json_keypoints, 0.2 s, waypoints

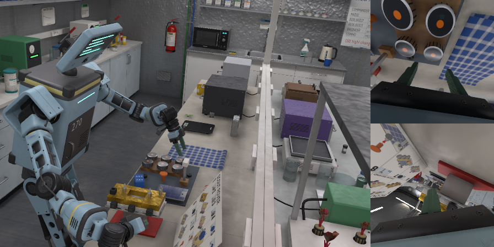R 544 -411 102, 26 91 -33, -78 -1 -63, 0. L 547 230 108, 43 -2 -90, 5 100 0, 69. Base. Camera 846 -1487 953, -16 92 -37, 98 20 9
{"right": {"points": [513.3, -519.5, 141.7, 551.9, -410.6, 107.9, 536.4, -410.8, 95.3]}, "left": {"points": [495.3, 232.6, 216.0, 549.5, 274.4, 107.9, 544.8, 185.5, 107.8]}, "base": [0.0, 0.0, 0.000]}

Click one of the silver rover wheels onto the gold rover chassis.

{"right": {"points": [513.3, -519.5, 141.7, 551.9, -410.5, 107.9, 536.3, -410.8, 95.3]}, "left": {"points": [493.9, 231.8, 202.2, 547.8, 273.9, 94.0, 543.1, 185.0, 93.7]}}
